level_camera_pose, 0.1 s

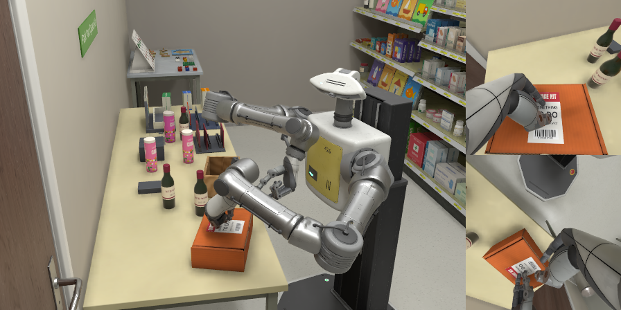R 92 733 1359, -87 38 -33, 42 91 -6, 9, tips 16 33 134, 16 69 136, 7 47 80, -11 44 71. L -32 802 1304, 24 85 47, 92 -35 17, 9, tips 16 -36 134, 15 -76 137, 7 -47 80, -11 -44 71. Base. Camera 907, 0 41 91, 100 1 0
R523683590413538467542591494009t500500500i500500500m500500500r500500500 L492701576524585547592465517009t500500500i500500500m500500500r500500500 B500500500

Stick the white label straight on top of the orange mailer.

Rt500499500 L495703576524585547592464517005i502510499
